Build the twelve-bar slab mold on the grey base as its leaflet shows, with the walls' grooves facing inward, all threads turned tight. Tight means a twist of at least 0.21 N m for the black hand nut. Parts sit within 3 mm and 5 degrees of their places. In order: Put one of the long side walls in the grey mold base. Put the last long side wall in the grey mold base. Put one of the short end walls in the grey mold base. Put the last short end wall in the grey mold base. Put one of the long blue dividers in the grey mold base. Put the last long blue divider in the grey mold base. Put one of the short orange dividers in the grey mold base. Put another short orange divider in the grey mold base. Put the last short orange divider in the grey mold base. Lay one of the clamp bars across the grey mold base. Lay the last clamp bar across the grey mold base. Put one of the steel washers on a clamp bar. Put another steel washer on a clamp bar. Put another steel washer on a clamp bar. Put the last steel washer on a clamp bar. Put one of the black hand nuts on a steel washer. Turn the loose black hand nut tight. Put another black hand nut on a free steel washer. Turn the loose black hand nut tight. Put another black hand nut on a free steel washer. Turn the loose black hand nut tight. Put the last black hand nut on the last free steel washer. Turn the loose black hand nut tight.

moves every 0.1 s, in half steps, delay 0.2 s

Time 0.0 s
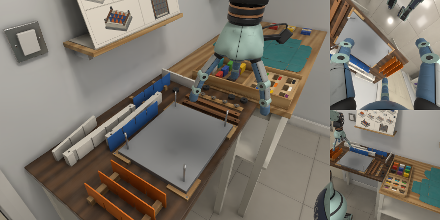C537 R535569352501600500467500406142t500418647i571541647m429541647e609477317

hold
B504501494
B515503480
B529506462
B539508448
B544509441
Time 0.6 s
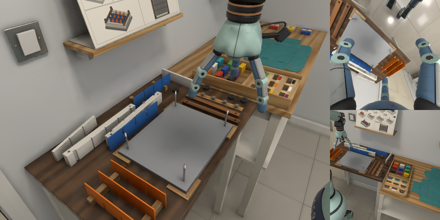C537 R534568355500600500463500407142t500418647i571541647m429541647e606477318

B543508443
B536507451
B525505467
B511502485
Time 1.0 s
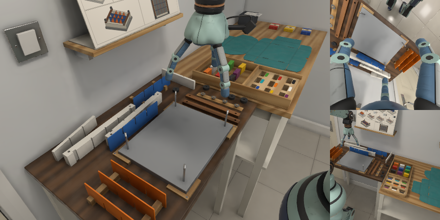C537 R521569372501600499448500415142t500418647i571541647m429541647e588477322

hold
hold
hold
hold
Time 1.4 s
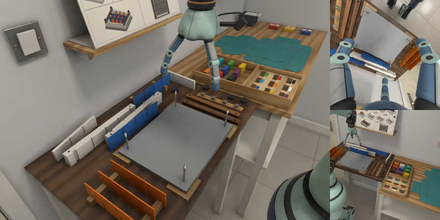C537 R520569377501600499444500417142t500418647i571541647m429541647e582477325

hold
hold
hold
R499492502500502500500t500511500i491495500m509495500
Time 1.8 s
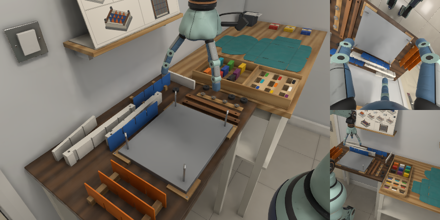C537 R520569377501600499444500417142t500418647i571541647m429541647e582477325

R495488506500506500500t500512500i490494500m510494500
R488504516502514501500t500511500i490495500m510495500
R483526527503522504500t500507499i491495499m509495499
R477538535503530504500t500506500i491495500m509495500
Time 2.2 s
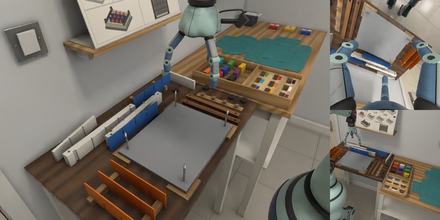C537 R519567378500600500441500419127t500429647i562536647m438536647e582477325

R475540539505532504500t500505500i491494500m509494500
R474542541505534504500t500506500i490494500m510494500
R474542541504534506500t500507500i490494500m510494500
R474542541504534506500t500508500i490494500m510495500
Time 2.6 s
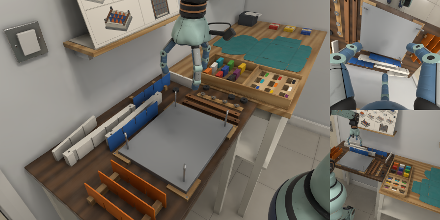C537 R514576386498600502425500434107t500436647i552530647m448530647e576478330

R475542539504534506500t500508500i490494500m510494500
R475542539504534506500t500508500i490494500m510494500
R475542539504534506500t500508500i490494500m510494500
R475542539504534506500t500508500i489494500m511494500
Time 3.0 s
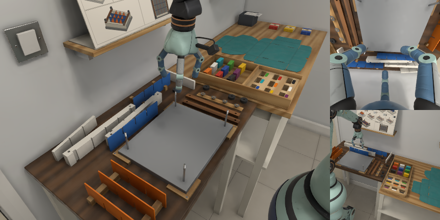C537 R508585395495600505410498456083t500445647i540523647m460523647e568481338

R475542539504532506500t500511500i490495500m510494500
R473542538503532508500t500512500i495497500m505497500
R473542538503534508500t500512500i496498500m504498500
R475542539503534508500t500509500i499499500m501499500
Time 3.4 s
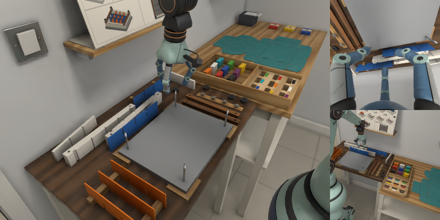C537 R503595404493599509402495481058t500456647i529517647m471517647e561485346

R475542539503532508500t500505498i491495497m509495497
R475540539500532509500t500505500i499500500m501500500
R475542539500534509500t500507498i492495497m508495497
R475542539502534510500t500513496i486492494m514492494
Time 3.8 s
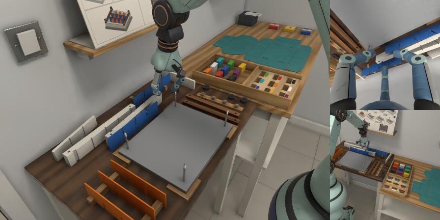C537 R497604412491599512401490506043t500467646i524514646m476514646e554491353

R474542541502532510500t500500501i503502501m497502501
R474542541500532509500
R476542537500532509500i511506504
R478536534500528509500
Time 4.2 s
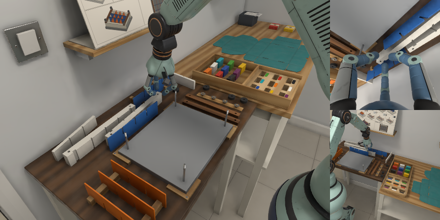C537 R491613422488598515406483531029t500474645i518511644m482510644e548498361

R482532529501524507500m498501500
R489526519502516505500
R494520508501508503500
R498510504
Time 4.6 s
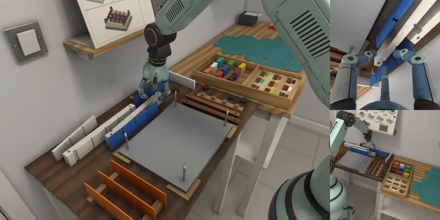C537 R487621429486597518416479549044t500470647i526515647m474515647e543506367

hold
hold
R501500498
R498500499
R490506511501500503500
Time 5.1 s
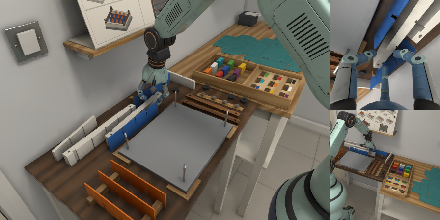C537 R486623429486597518417478551045t500470647i526515647m474515646e541508368

R486514520
R491520515501500503500
R495522506
R500522500
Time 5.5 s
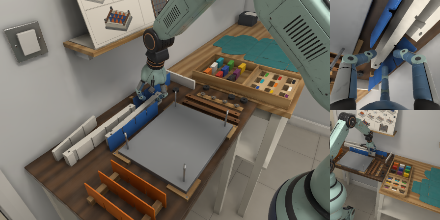C537 R484625432484597519417477551045t500469647i526515647m474515646e540510370

R500518500
R500512500
hold
hold
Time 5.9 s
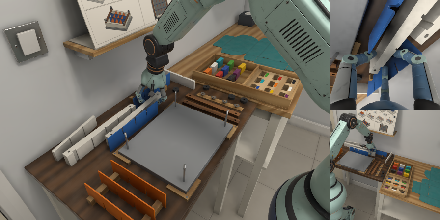C537 R484629432484597519417476551045t500469647i526515647m474515646e539512371

hold
Rt500511499i490495500m510494500
Rt500504499i496498499m504498499
Rt500505500i496498500m503498500
Rt500498500i495497500
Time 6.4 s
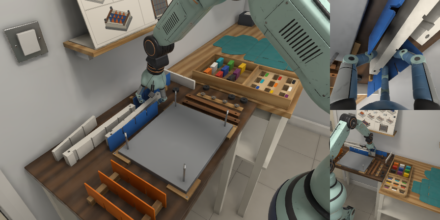C537 R484630432484597519417476551037t500474647i523513647m477513647e539512372

Rt500504499i496497499m505497499
Rt500508498i492495497m509494497
R504500506t500508497i493496496
R512500517t500508497i493495496
R519500526i495495497
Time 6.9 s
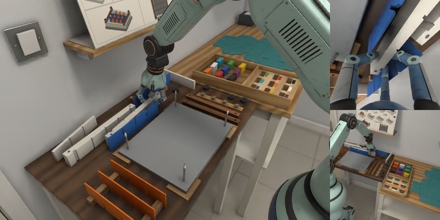C537 R484630432484597519417476551030t500475647i518511646m481512646e539512372

R520500529i497495498m503495498
R520498529
R520498529
R519500526
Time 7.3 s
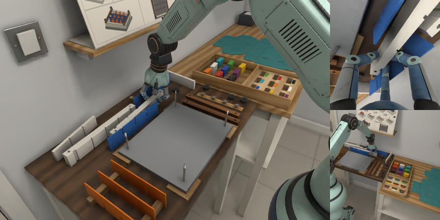C537 R487630437484597519417476551026t500476646i516511645m483511645e540513374

R520500529
R520500529i498494499
R519500526
R513498519
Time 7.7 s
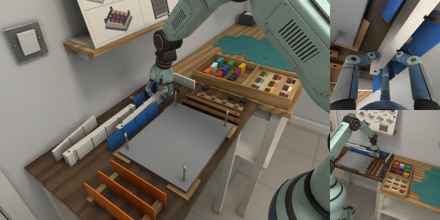C537 R491630443484597519417476551026t500476646i516511645m483511645e543515377

hold
Ri498494498m501495498
hold
hold
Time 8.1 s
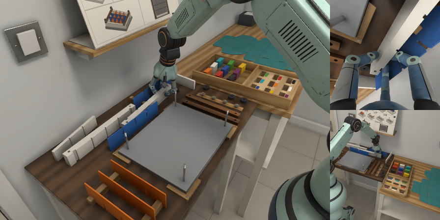C537 R494630447484597519417476551026t500476646i516510645m483511645e544516379

R500500500t500504499i499497500m501498500
Rt500501500i500501500m501500500
Rt500498500i502501500m498501500
Rt500496500i504502500m496502500
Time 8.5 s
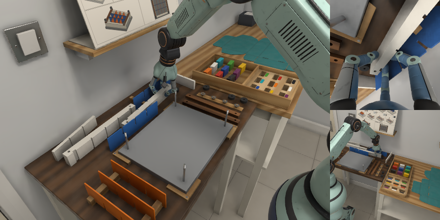C537 R494630447484597519417476551026t500476647i516510645m483511645e544516379

Rt500493499i509504500m492503500
Rt500493500i511505501m491504501
Rt500497500i508503501m494503501
Rm497501501
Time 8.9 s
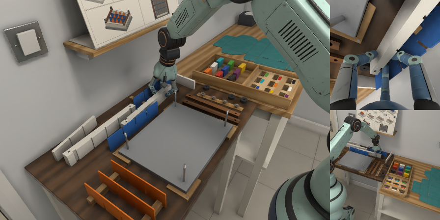C537 R494630447484597519417476551034t500472647i519512645m480513645e544516379

R496498494t500501500
R490498484499498502500t500501500
R481498474497498505500
R475500464497498507500
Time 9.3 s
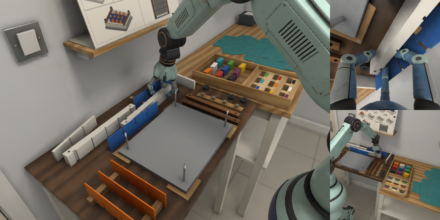C537 R494629447484597519417476551046t500468647i527515646m474515646e544515379

R474502457496498505500
R470500455495498506500
R471500458497498507500
R475502459497498505500
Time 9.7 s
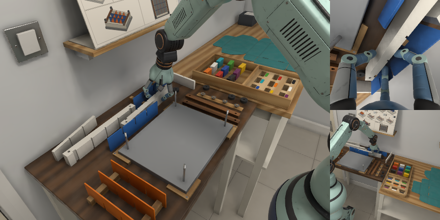C537 R489629439480596517417474550045t500469647i527515646m474515646e542513376

R483502470497498505500
hold
hold
hold
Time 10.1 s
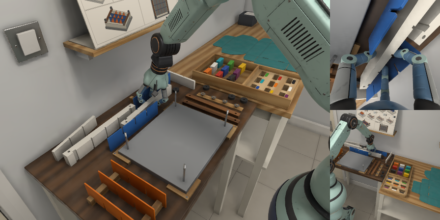C537 R483630431475596515418471550045t500469647i527515646m474515646e541511373

R500500500t500512500i490494500m510494500
hold
Rt500504500i498499500m502499500
Rt500501497i497498497m503498497
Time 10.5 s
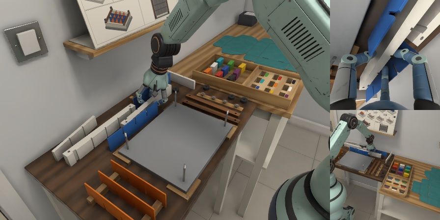C537 R483630431475596514418471549043t500471647i526515647m475515647e541511373

Rt500507495i490494493m510493493
Rt500513493i484490490m517489490
R500494500i486492492m514491492
R500484500t500515494i489492495m512491494
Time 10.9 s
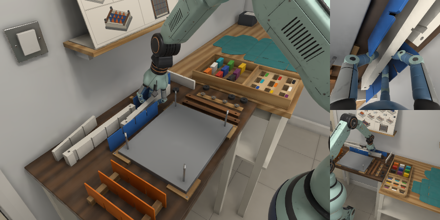C537 R483630431475596514418471550030t500475646i519512645m481512645e541511373

R500468500t500517493i494494498m506492497
R500454500i496493499m504492498
R500444500t500517493m503491498
R501440498i496491497
